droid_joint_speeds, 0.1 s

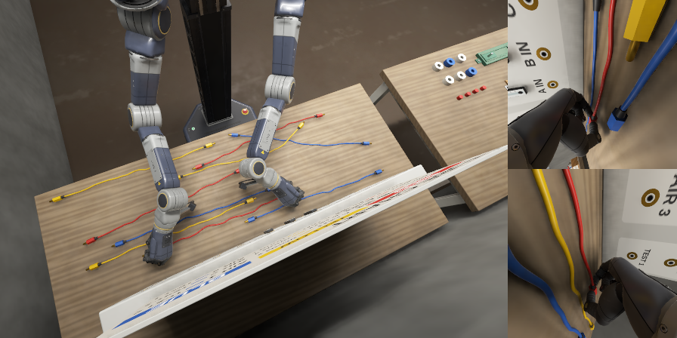R joints 41 37 -46 62 -22 -54 -5, 607 -476 6, -3 -77 -64, 100 2 -7, 2, tips 18 34 106, 19 59 108, 6 43 68, -10 40 61, -21 40 55. L joints -26 47 -24 38 -39 -84 27, 603 75 8, -4 77 -64, -100 1 7, 3, tips 18 -34 106, 18 -60 108, 6 -44 73, -10 -40 65, -21 -39 59. Torso joints 573. Base. Camera 685 -216 868, -24 20 -95, 39 92 9

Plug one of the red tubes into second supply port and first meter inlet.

[0.27, -0.27, -0.09, 0.92, 0.35, -0.24, -0.72, 1.00, 0.000, 0.000, 0.000, 0.000, 0.000, 0.000, 0.000, 0.000, 0.000, 0.000, 0.000, 0.000, -0.001, 0.004, -0.015, 0.33, -0.45, -0.11, 1.24, -0.02, -0.13, -0.79, 1.00, 0.011, -0.044, -0.039, 0.010, 0.036, -0.040, 0.000, -0.001, -0.014, 0.000, -0.001, -0.012, 0.000, 0.000, 0.000, 0.000, 0.000, 0.000, 0.00]
